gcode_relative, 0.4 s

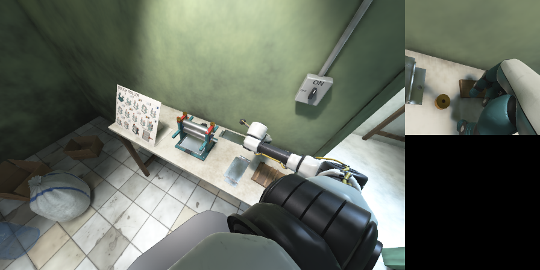R 298 -610 77, 0 0 -100, 2 -100 0, 22, tips 15 21 125, 15 72 125, 6 44 74, -10 40 66, -22 39 60. Base. Head -34 47. Camera 56 -51 720, 57 -38 -73, -56 -83 0

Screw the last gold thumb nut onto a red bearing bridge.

G91 G1 X13.8 Y-6.8 Z-15.0 A0.1 B0.0 C5.0 S21.9
